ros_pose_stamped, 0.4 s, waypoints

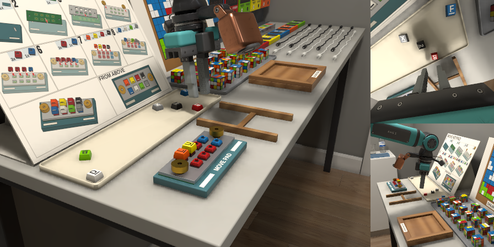R 585 376 55, -20 -2 -98, 14 -99 -1, 23. Camera 20 819 293, 74 -54 -40, -59 -81 -1
pose: {position: {x: 0.5854, y: 0.3760, z: 0.0550}, orientation: {x: 0.993, y: 0.070, z: -0.099, w: 0.003}}
gripper: {position: 0.0235}

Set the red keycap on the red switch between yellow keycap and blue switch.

pose: {position: {x: 0.5968, y: 0.3652, z: 0.0522}, orientation: {x: 0.993, y: 0.062, z: -0.102, w: 0.005}}
